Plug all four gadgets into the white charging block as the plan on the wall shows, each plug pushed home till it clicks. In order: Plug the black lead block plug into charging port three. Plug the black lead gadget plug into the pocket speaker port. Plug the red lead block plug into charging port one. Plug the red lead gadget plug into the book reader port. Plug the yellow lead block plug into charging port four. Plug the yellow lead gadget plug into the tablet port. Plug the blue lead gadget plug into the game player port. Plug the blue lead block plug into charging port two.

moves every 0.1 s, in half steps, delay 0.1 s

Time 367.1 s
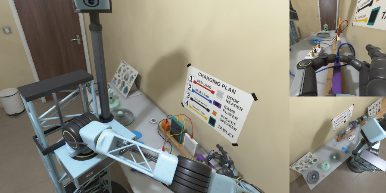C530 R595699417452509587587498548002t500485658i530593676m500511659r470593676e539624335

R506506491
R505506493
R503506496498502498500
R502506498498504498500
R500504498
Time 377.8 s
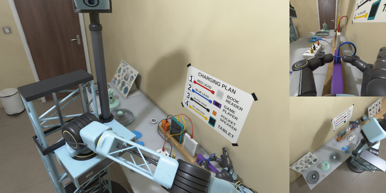C530 R596705417453509588588497547024t500476657i530624657m500523660r470623659e539628335

Rr500503498
Rr500503497
R500498500
R502496500r500506494
R503496494r500503497
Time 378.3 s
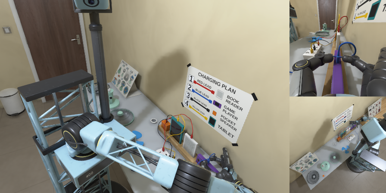C530 R596704417453509588588497547023t500476658i530624657m500522660r470622659e539628335

R506496487r500498501
R514494476r500499501
R518492469r500503497
R518492467r500505496
R515496470r500505496
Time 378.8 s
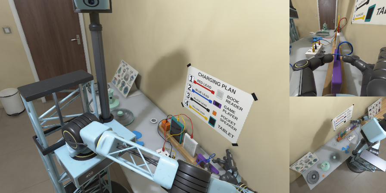C530 R600702410454509588588497547023t500476658i530624658m500522660r470620661e539629335

R510498477r500505496
R506498487
R503498494
hold
Rr500503497
hold
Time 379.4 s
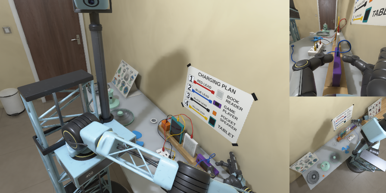C530 R601702407454509588588497547023t500476658i530624657m500522660r470623658e539631335

Rr500504496
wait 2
R495486481t500498500m500502500r500503497
R486472463498500500500
R466462449495498495500r500501499
R448462448493496491500r500499501
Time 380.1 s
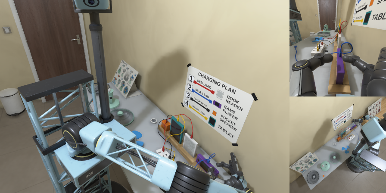C530 R598697400453511588588497547026t500474658i530625657m500524660r470626655e535624330

R435466454492496486500
R429474463490494486500
R436480473490494486500
R447484479492494488500
R462488485493494493500
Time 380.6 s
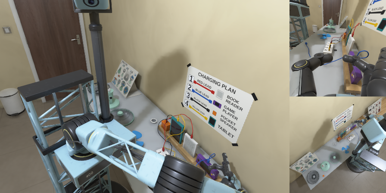C530 R581691391452523585586490551026t500474657i530625657m500524660r470625656e524604320

R475492490495496495500
R487496496
hold
hold
hold
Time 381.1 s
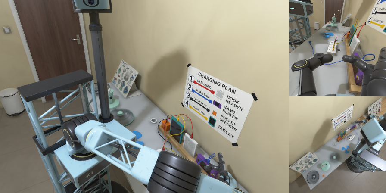C530 R577690390451526583584489552026t500474657i530625657m500524660r470625656e521600319

R500498500
R500492498e503492505
R500484500e504482503
R500476500e502476500
R500468500e502470500
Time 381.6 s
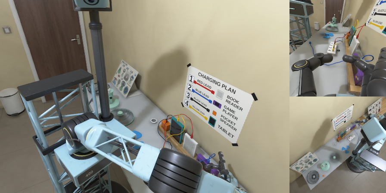C530 R577686389451526583584489553026t500474657i530625657m500524660r470625656e522597320

R500462500e500462500
R500452500e500454500
R500448500e498450500
R500448500e498450502
R498456500e500458500
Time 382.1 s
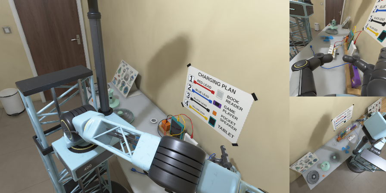C530 R578674389451526583584489553026t500474657i530625657m500524660r470625656e521584320

R498458500e500460500
R500462500e502462500
R500460500e502462500
R500458500e500460500
R500458500e500460500
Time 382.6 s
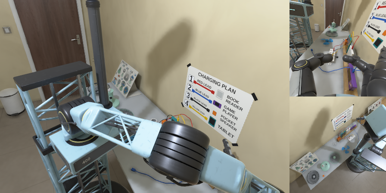C530 R578663389451526583584489553026t500474657i530625657m500524660r470625656e521573320

R500460500e500462500
R500466500e502466500
R500466500e502466500
R500464500e500464500
R500460500e500462500
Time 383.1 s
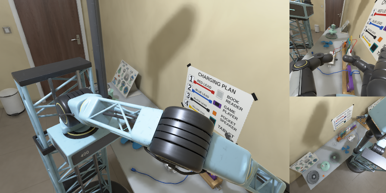C530 R578653389451526583584489553026t500474657i530625657m500524660r470625656e521563320

R498460500e500462500
R498464500e500464500
R500466500e500466500
R500464500e502466500
R500462500e500464500
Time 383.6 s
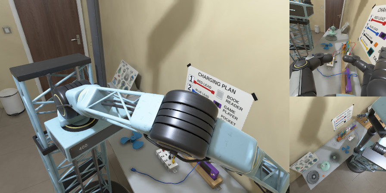C530 R578643389451526583584489553026t500474657i530625657m500524660r470625656e521553320

R500466500e502466500
R500464500e502464500
R500460500e500462500
R498462500e500464500
R498466500e500466500
